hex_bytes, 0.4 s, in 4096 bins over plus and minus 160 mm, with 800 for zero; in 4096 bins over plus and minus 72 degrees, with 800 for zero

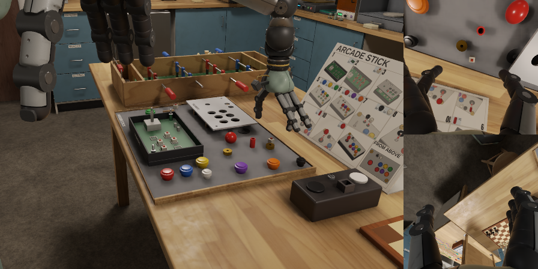R -93 90 310, 0 100 0, 23 0 97, 126, tips 0 -75 145, 23 74 147, 0 74 147, -23 74 147. L 214 420 978, 2 100 -4, -59 5 80, 99, tips 0 60 146, 23 -103 129, 0 -57 147, -23 -103 129. Base. Camera 507, 1 44 90, 100 -2 0

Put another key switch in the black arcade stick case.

7FF7FB8028008008000008008008008008008008008008008008008007FC7FE8358008008006AB8007998088008008008008B0802800800800800800800
